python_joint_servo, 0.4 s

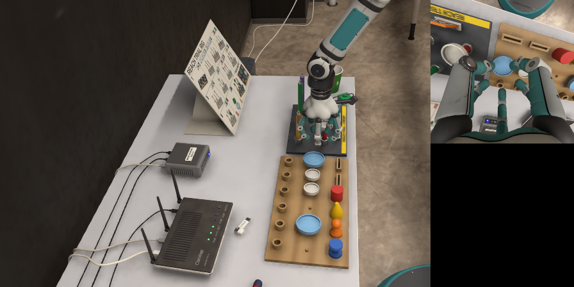R joints 14 29 120 0 31 -64, 497 -108 125, 0 0 -100, 64 77 0, 54, tips 0 -35 146, 33 -11 147, 21 28 146, -21 28 147, -33 -11 147. Torso joints 822. Base. Camera 464 1168 1087, 22 -76 -61, -97 -20 -10
arm.servo_j([0.244, 0.510, 2.088, 0.002, 0.544, -1.125])
arm.gripper.move(0.054)
arm.move_thumb(0.000, -0.035, 0.146)
arm.move_index(0.033, -0.011, 0.147)
arm.move_middle(0.021, 0.028, 0.146)
arm.move_ring(-0.021, 0.028, 0.147)
arm.move_little(-0.033, -0.011, 0.147)
torso.move(0.822)
base.move(0.000, 0.000, 0.000)

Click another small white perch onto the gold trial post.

arm.servo_j([0.032, 0.559, 2.091, 0.000, 0.489, -0.884])
arm.move_thumb(0.000, -0.034, 0.146)
arm.move_index(0.033, -0.011, 0.146)
arm.move_middle(0.021, 0.028, 0.147)
